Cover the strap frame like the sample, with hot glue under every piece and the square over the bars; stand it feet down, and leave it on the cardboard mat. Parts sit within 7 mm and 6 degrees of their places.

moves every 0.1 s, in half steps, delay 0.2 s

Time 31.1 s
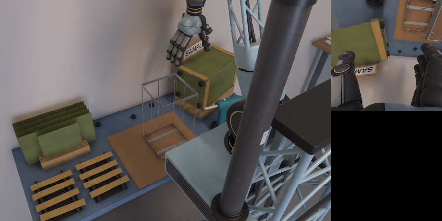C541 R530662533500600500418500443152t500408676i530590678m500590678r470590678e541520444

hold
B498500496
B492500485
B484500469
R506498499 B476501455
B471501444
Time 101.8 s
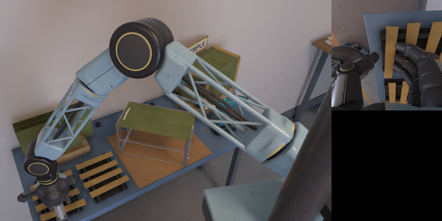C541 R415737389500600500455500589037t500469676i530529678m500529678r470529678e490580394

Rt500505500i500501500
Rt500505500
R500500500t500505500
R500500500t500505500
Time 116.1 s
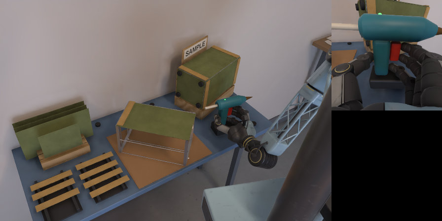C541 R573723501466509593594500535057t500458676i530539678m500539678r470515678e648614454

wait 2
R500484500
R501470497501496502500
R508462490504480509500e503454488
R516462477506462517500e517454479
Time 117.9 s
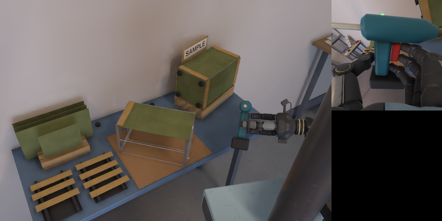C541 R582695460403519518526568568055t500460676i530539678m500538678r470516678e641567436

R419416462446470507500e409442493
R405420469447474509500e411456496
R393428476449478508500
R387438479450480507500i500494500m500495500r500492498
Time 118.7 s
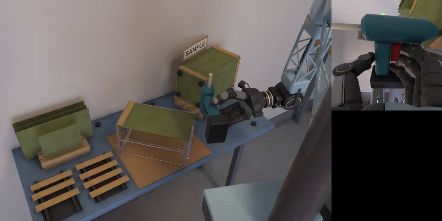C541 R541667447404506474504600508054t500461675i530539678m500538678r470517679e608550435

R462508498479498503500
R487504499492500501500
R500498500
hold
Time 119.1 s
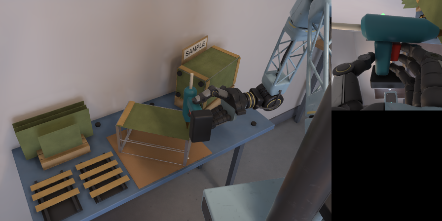C541 R531667446404500471503600492054t500461675i530539678m500538678r470517679e603554439

hold
R503504503t500514497i500490498m500491498r500486495
R507512506t500524493i500485497m500486497r500482492
R511512519r500481492e498516514
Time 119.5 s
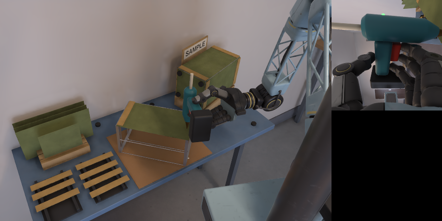C541 R531667446404500471503600492054t500461675i530539678m500538678r470517679e603554439

R513506538t500525493i500485497m500486497r500478491
R511498548r500476490
R511496550
R512498552m500490498r500475490
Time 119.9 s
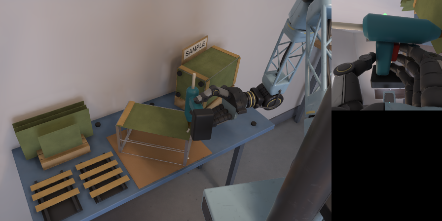C541 R534670453404500471503600492046t500464675i530534677m500533678r470518679e604558442

R512498552
R510498537
hold
hold
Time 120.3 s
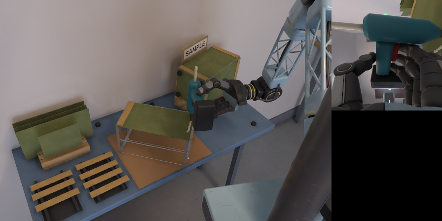C541 R537670463404501471503600492045t500464675i530534677m500533678r470518679e605560444

hold
R500498500
R500496500t500518495i500491498m500493498r500481493
R500492500t500514497i500493499m500495499r500483494
R500478500t500512497i500494499m500496499r500484494
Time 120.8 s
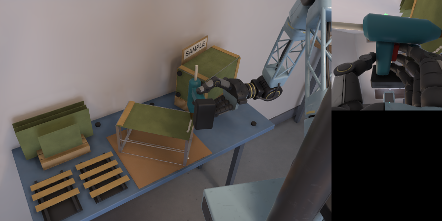C541 R537670463404500471503600492045t500464675i530534677m500533678r470518679e605560444

R505468502500502500500t500510498i500495499m500496499r500485494
R531476510514508496500t500509498r500485495
R560496521528516494500t500509499m500495499
R583522537538520492500t500508498r500485494
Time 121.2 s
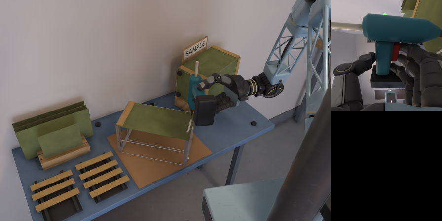C541 R537665464404501472503600494050t500463675i530536678m500536678r470518679e605557442

R590548549545522488500i500494499m500495499r500485494e540506495
R588576559553526485500t500509498
R581594562558530483500
R568598557560530482500m500496499
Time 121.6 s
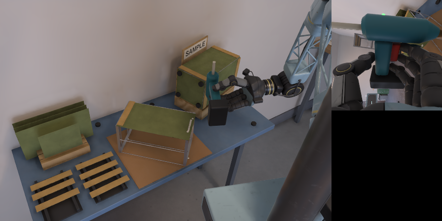C541 R557676475402516494514595528052t500461676i530537678m500536678r470516678e615556439

R553596553557532481500t500509498i500494499
R534586546554534482500r500487495e538548520
R524574539549534482500m500495499e529544520
R518566536546536481500e529548520
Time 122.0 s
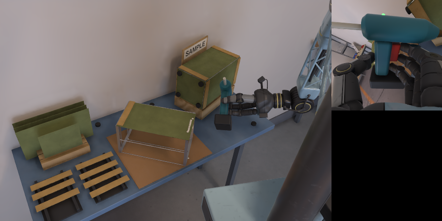C541 R569696488406524525535573559053t500461676i530537678m500537678r470516678e626567443

R511556530546540479500e524548520
R508548527544542480500e517552523
R502536523543542478500
R500526520541546475500
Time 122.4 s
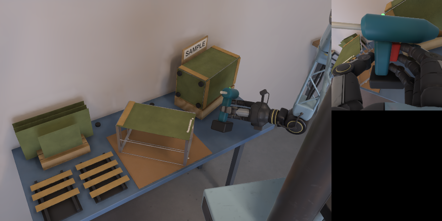C541 R573709496421522558561544566053t500460676i530537678m500537678r470515678e632578448

R496518515539548474500
R493516510536550473500
R493516508533550472500
R495524502521536479500
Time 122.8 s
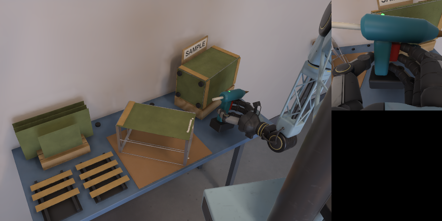C541 R573714500450514585586512549054t500459676i530537678m500536678r470514678e629591455

R497532499
R497532499i500494499m500496499r500490496
R499528498503500501500t500510499i500495500m500497500r500492497
R497518499t500504500i500498500m500499500r500496499
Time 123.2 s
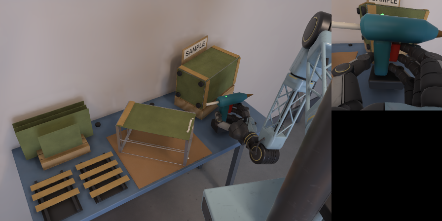C541 R574720501465509593594500535054t500459676i530537678m500536678r470514678e626604460

R500508500t500500499i500501500m500501500r500501500
R503504501t500500499
Rr500501500
Rt500501500i500501500m500501500r500501500
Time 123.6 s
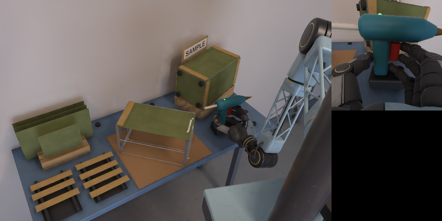C541 R573723501465508593593499535059t500456676i530538679m500538678r470514678e626608461

Rt500499500i500502500m500502500r500503500
Rt500495500i500506500m500506500r500508500
Rt500491500i500509500m500509500r500514500
R502502499t500491500r500517500
R503504497t500495500i500504500m500504500r500517500
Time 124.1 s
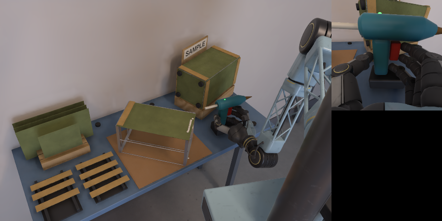C541 R573723501465508593594500535063t500455676i530541678m500541678r470518678e626608461

R504504494t500499500i500500499m500501500r500515500e513506499
R505502487t500502500i500499500m500499500r500513500e528510494
R511500471t500503500r500509500e547514488
R517500451t500503500e566520481
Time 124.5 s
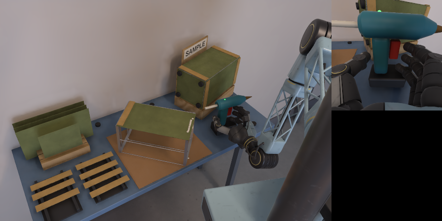C541 R574724500465508593594500535077t500447676i530547678m500547678r470537678e627609461

R524496432500500500500t500503500e578526474
R526490420t500501500i500499500m500499500r500499500e563518478
R514476439497486497500t500504500i500495500m500495500r500495500e541474475
R501464469492470493500t500507500i500492500m500492500r500491500e513414475
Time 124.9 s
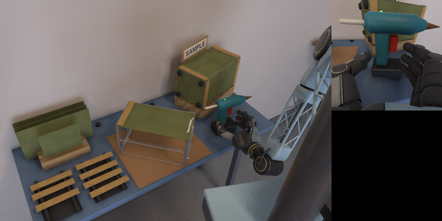C541 R578724490465509593594499535074t500450676i530547678m500547678r470546678e640613457

R498458486490462487500t500510500i500490500m500490500r500489500e486380473
R491454489488462488500t500512500i500489500m500489500r500488500
R482450489486464489500t500512500i500494500m500490500r500495500
R476448487482466490500t500505500i500494500m500495500r500495500
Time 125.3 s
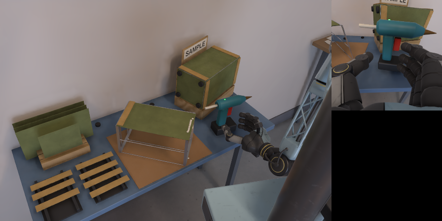C541 R579716481448517584585496553058t500457676i530538678m500538678r470536678e642593450

R473448488481468491500t500505500i500495500m500496500
R470448487481468491500t500502500i500498500m500499500r500499500
R462446484480468489500i500498500m500498500r500499500
R454446481478470490500t500501500
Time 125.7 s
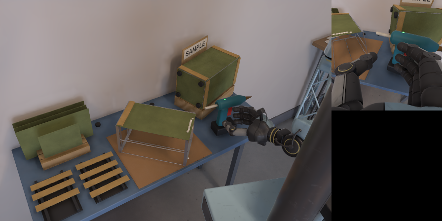C541 R574707478433528569571499570044t500465676i530532678m500531678r470531678e634573444

R449446479477470488500t500505499i500497499m500497499r500497499
R449446479477470488500t500502500i500499500m500499500r500499500
R436444474474466486500
R420444468472464482500m500501500
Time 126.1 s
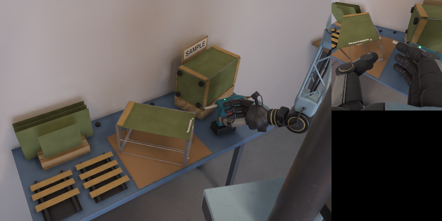C541 R563694472422545544552507585038t500468676i530529678m500529678r470529678e618546429

R408446467471464480500
R405456464475464478500
R404466462479466477500
R401472461480468476500
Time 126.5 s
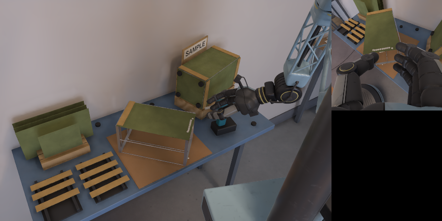C541 R546683465422561513531520593038t500468676i530529678m500529678r470529678e600532415

R403480460482470475500
R408490461487474475500
R410496462491476475500
R406504457495474474500e432500487
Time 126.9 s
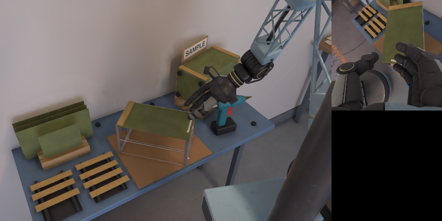C541 R528679456432573489515528595038t500468676i530529678m500529678r470529678e588527409

R396516450498472470500e441508496
R390524446502472466500e444516508
R389532445507474466500e438520513
R392540446512474468500e423526513
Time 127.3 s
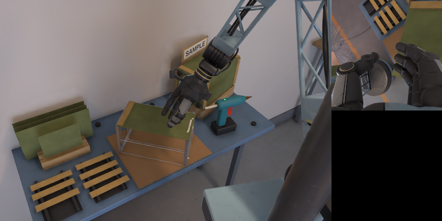C541 R504681445455585473501531595038t500468676i530529678m500530678r470529678e570529407

R398550445517476470500e413532511
R409554449521478473500e408534504
R417556452522480477500e404536495
R421562452523480479500e399542491
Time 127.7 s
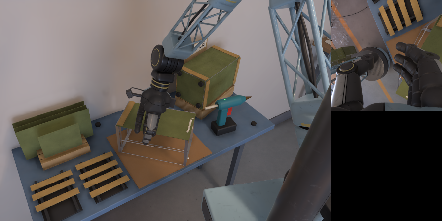C541 R485689434479594474490524597038t500468676i530529678m500530678r470529678e557533409

R423572451528478479500e392548485
R428578452529476482500e388554480
R435584453529474487500e394558480
R443590458525470493500e405564484
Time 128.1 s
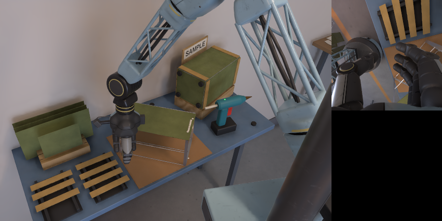C541 R467703424498599489478510597038t500468676i530529678m500530678r470529678e535543408

R459586468512466501500e440562512
R478572479493464510500
R495544494487474510500
R503518501
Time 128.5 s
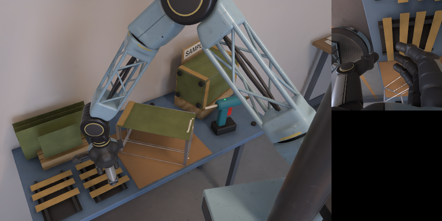C541 R454722415504600505457497590038t500468676i530529678m500530678r470529678e516557407

hold
hold
hold
hold
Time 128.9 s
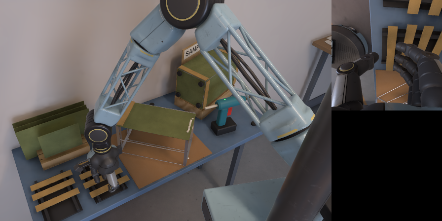C541 R453728414500600500447500585038t500468676i530529678m500530678r470529678e517562414

hold
R503500503
hold
hold
